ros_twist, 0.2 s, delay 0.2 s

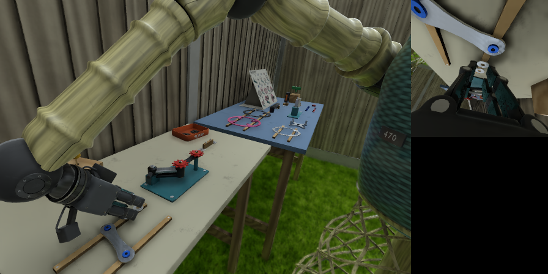R 765 30 37, -36 -58 -73, 85 -52 0, 23. Camera 609 415 369, -2 -93 -38, -100 0 6

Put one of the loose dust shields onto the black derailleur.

twist: {linear: {x: -0.023, y: -0.040, z: 0.141}, angular: {x: 0.00, y: 0.00, z: 0.00}}
gripper: {position: 0.021}
